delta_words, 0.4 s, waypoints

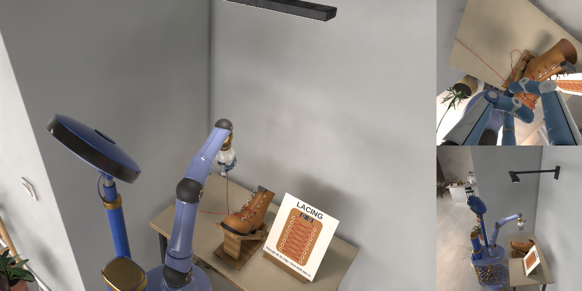R 53 1021 1250, 6 99 9, 78 1 -62, 13, tips 0 27 99, 8 3 133, -8 3 133. Base. Camera 2174, 1 57 82, 100 -2 0

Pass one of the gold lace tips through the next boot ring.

R left 8 down 53 near 33 tipnear 2 tipleft 1 close 13t500500500i495499497m506499497 B500500500
